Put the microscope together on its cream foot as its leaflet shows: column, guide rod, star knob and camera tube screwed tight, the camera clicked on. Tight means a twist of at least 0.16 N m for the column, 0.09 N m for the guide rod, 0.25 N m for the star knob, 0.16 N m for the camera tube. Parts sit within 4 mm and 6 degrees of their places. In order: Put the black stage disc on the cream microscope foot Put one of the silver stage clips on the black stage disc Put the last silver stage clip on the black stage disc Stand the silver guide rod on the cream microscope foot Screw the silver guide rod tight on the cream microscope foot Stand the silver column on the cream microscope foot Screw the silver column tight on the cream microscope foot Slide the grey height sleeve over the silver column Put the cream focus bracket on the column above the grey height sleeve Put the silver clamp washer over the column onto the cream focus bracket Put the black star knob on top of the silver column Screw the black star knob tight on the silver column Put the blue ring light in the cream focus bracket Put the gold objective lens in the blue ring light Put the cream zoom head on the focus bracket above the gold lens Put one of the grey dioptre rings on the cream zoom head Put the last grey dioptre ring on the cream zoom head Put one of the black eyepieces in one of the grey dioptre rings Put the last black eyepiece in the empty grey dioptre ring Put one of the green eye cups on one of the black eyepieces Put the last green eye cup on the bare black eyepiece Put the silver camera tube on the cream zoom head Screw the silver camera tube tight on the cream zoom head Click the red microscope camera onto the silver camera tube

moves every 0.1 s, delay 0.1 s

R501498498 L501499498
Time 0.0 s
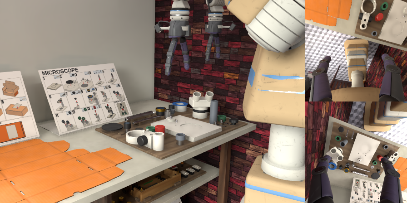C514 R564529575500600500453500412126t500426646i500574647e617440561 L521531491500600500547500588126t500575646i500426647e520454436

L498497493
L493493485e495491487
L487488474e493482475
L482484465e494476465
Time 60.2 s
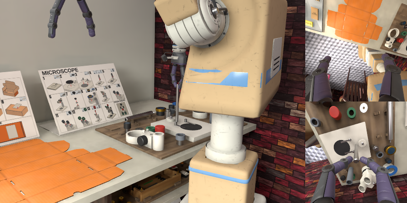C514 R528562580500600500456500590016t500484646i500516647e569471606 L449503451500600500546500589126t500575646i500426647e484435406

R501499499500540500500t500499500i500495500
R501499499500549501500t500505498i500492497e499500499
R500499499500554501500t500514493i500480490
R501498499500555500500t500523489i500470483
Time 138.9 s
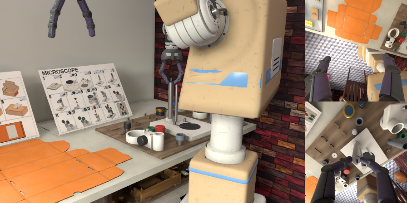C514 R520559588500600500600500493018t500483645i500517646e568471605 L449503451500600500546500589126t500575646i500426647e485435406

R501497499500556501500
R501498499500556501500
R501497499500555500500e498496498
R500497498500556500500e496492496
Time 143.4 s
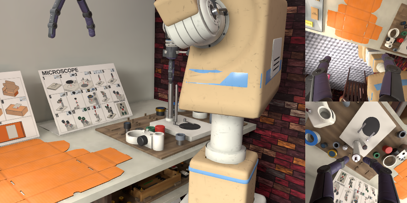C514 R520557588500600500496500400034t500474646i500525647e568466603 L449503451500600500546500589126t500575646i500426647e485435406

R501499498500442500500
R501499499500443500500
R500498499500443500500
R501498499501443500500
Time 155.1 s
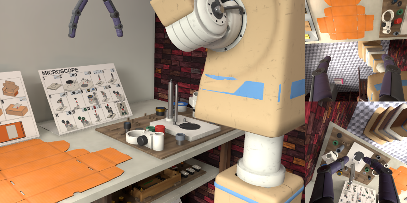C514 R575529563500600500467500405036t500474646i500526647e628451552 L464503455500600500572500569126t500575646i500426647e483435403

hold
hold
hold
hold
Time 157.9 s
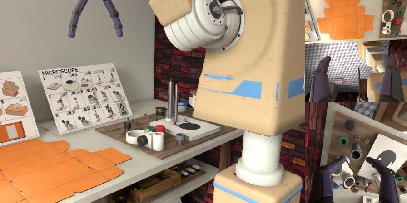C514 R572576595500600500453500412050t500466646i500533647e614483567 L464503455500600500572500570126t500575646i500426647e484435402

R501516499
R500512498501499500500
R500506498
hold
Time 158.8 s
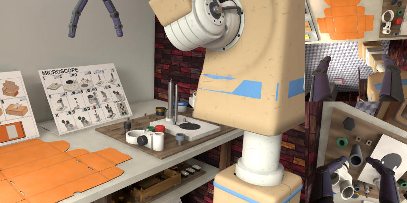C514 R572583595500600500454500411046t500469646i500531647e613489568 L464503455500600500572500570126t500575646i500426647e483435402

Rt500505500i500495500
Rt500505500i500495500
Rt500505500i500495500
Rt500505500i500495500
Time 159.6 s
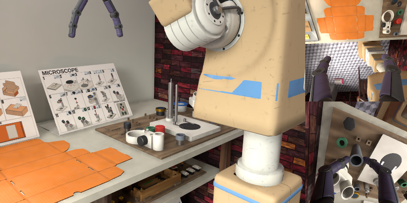C514 R572583595500600500454500411030t500476646i500523646e613489568 L464503455500600500572500569126t500575646i500426647e483435402

Rt500517494
R500492499
R500482499
R500470498
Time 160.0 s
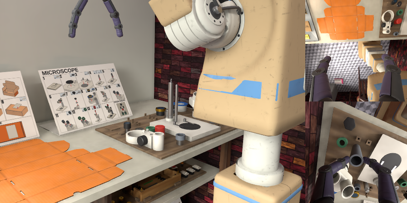C514 R572582595500600501454501411029t500477646i500523646e613489568 L464503455500600500572500569126t500575646i500426647e483435402

R501458498
R501451498
R500448499
R500447499e493470491
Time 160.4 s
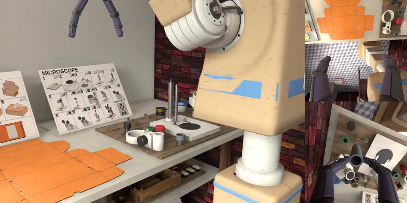C514 R572566595500600501454501411029t500477646i500523646e616481567 L464503455500600500572500570126t500575646i500426647e483435402

R500448498e492466488
R500454498e491467486
R501465498e491477489
R501478498e492487493
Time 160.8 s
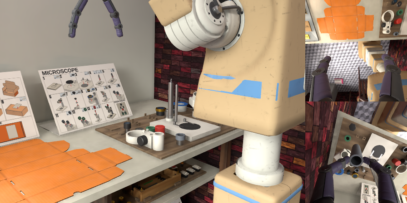C514 R572547595500600501454500411029t500477646i500523646e615468563 L464503455500600500572500569126t500575646i500426647e483435402

R500489499
hold
R501499498
hold
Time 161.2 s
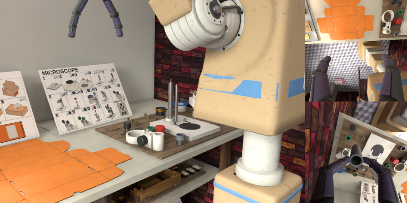C514 R572543595500600500454500411029t500477646i500523646e614464561 L464503455500600500572500569126t500575646i500426647e483435402

hold
B502499503
B508496512
B518491525
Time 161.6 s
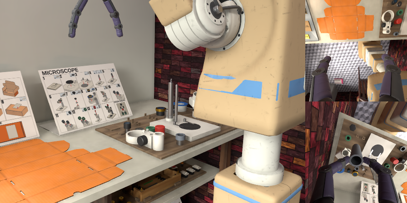C514 R571543595500600501455501411029t500477646i500523646e614464561 L464503455500600500571500570126t500575646i500426647e483435402

B527486537
B534483547
B538481553
B541481556
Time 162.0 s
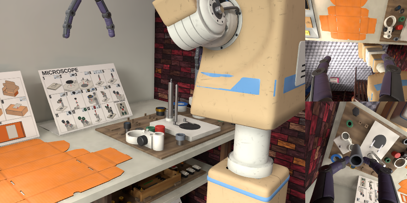C514 R550544607500600500465500406029t500477646i500523646e598465574 L458504455500600500563500577126t500575646i500426647e484435405

B541481556
B537482551
B530485543
B523488532
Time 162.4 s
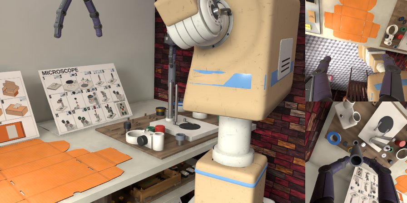C514 R519543617500600500479500402029t500477646i500523646e572464593 L452503454500600500551500586126t500575646i500426647e485435407

B514493519
hold
hold
hold
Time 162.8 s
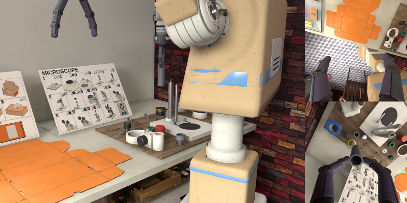C514 R510543619500600500484500401029t500477646i500523646e561464599 L450503453500600500547500588126t500575646i500426647e486435407

hold
hold
hold
hold
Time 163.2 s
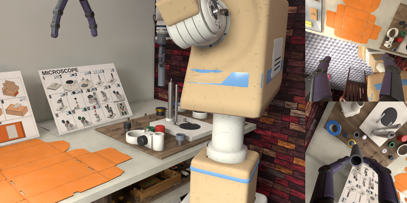C514 R510543619500600500484500401029t500477646i500523646e560464599 L450503453500600500547500588126t500575646i500426647e485435408

hold
hold
hold
R501491492
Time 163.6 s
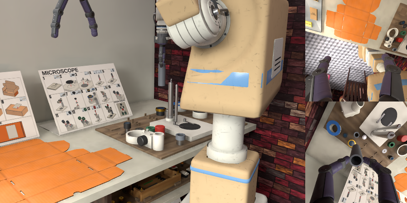C514 R510543619500600500484500401029t500477646i500523646e560464599 L450503453500600500547500588126t500575646i500426647e486435408

R502482484500499500500e502488494
R503471475e506478489
R506465469500499500500e508472485
R511463467500499500500e513471484
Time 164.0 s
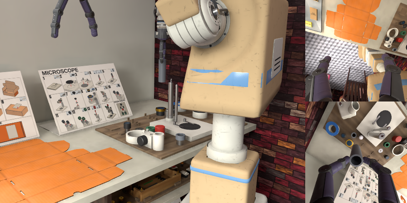C514 R511536613500600501485501401029t500477646i500523646e562460597 L450503453500600500547500588126t500575646i500426647e486435408

R516466468e516473485
R518476467499499499500e517481490
R517485464
R514493466
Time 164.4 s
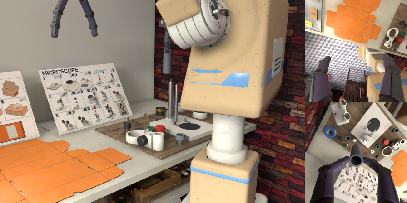C514 R517524599500600501486501401029t500477646i500523646e570449592 L450503452500600500547500588126t500575646i500426647e486435408

R512498471
R508505480
R505511488
R503509494
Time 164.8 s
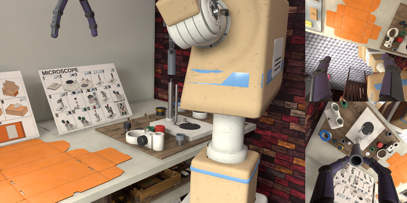C514 R521525589500600501486501401029t500477646i500523646e575448593 L450503452500600500547500588126t500575646i500426647e485435408

hold
hold
hold
R500499499500500501500
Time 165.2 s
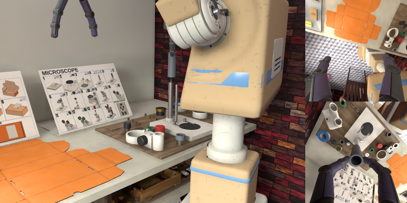C514 R521527589500600500486500401029t500477646i500523646e575449594 L450503453500600500547500588126t500575646i500426647e485435408

R500501499
R500503499500500502500
R500504499
R501504499
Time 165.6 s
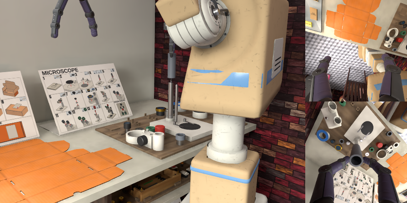C514 R520528589499600500486500401029t500477646i500523646e575450595 L450503453500600500547500588126t500575646i500426647e485435408

R501504499
R501503498
R501503498
R501504499
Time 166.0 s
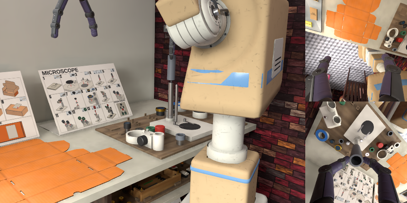C514 R520530588498600500486500401029t500477646i500523646e575451596 L450503453500600500547500588126t500575646i500426647e486435408

R501504499
R501504499
R501504499
R501504499
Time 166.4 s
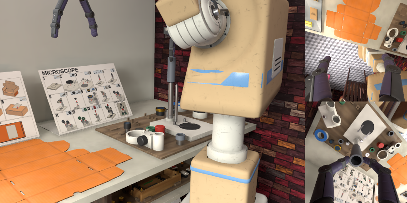C514 R520533588498600500486500401029t500477646i500523646e575452597 L450503453500600500547500588126t500575646i500426647e486435408

R501503499
R501503499
R501504499
R501503499
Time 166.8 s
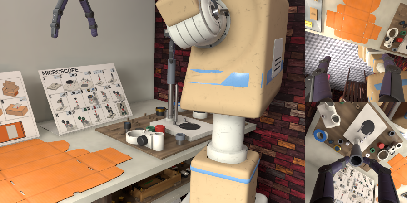C514 R520535589498600500486500401029t500477646i500523646e574454598 L450503453500600500547500588126t500575646i500426647e486435408

hold
hold
hold
R501506499
R501516499
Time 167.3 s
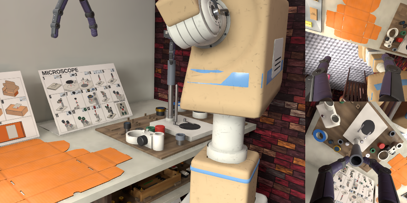C514 R520536589498600500486500401029t500477646i500523646e574454598 L450503453500600500547500588126t500575646i500426647e485435408

R501523499e493509505
R501525499e492510505
R501526499
R501527499
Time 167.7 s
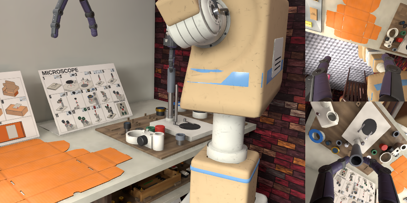C514 R520546588499600500486500401029t500477646i500523646e572458600 L450503453500600500547500588126t500575646i500426647e485435408

R501526499e492522509
R501527499
R501527499e492524509
R501527499e492523508
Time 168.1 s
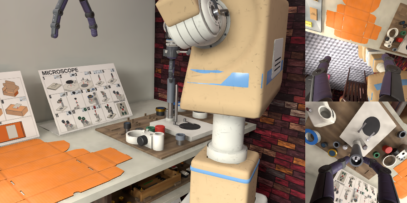C514 R520558589499600500486500401029t500477646i500523646e569466603 L450503453500600500547500588126t500575646i500426647e486435408

R501527499
R501526499
R501522499
R500517499
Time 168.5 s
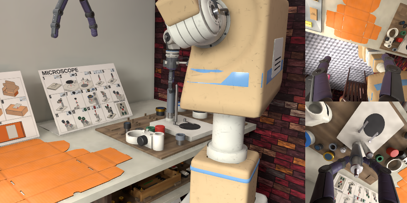C514 R521570589499600500486500401029t500477646i500523646e566474606 L450503453500600500547500588126t500575646i500426647e485435408

R501510499e497511502
hold
hold
hold
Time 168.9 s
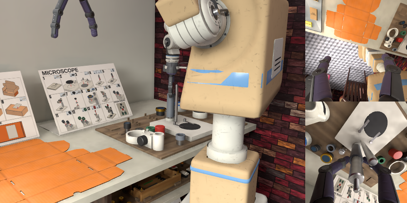C514 R521574589498600500486500401029t500477646i500523646e565478607 L450503453500600500547500588126t500575646i500426647e486435408

hold
R500500499
R500502499
R501503499
R501503499
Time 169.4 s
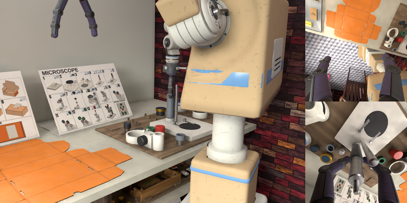C514 R520575589498600500486500401029t500477646i500523646e565478607 L450503453500600500547500588126t500575646i500426647e486435408

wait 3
Rt500513496i500483495
Rt500504499i500494499
Rt500499500i500501500
Rt500497500i500503500
Rt500495500i500505500
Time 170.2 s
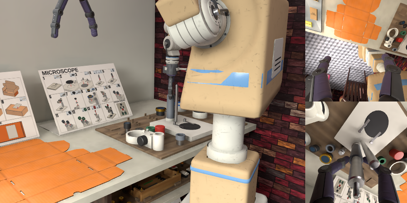C514 R520576588498600500486500401033t500475646i500524647e565479607 L450503453500600500547500588126t500575646i500426647e486435408

Rt500483500i500517500
Rt500473500i500527500
Rt500470500i500533500
Rt500479500
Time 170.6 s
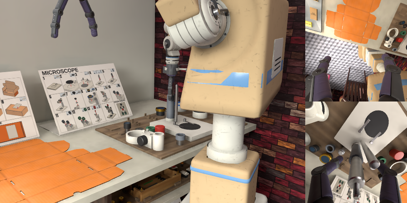C514 R520576588498600500486500401076t500453646i500545647e565479607 L450503453500600500547500588126t500575646i500426647e486435408

Rt500488500i500513499
hold
hold
hold
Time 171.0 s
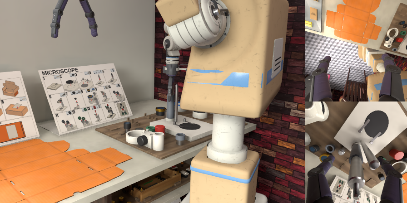C514 R520576588498600500486500401111t500436646i500563647e565479607 L450503453500600500547500588126t500575646i500426647e486435408

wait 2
R501498499
R501496499
R501488499
R501478499
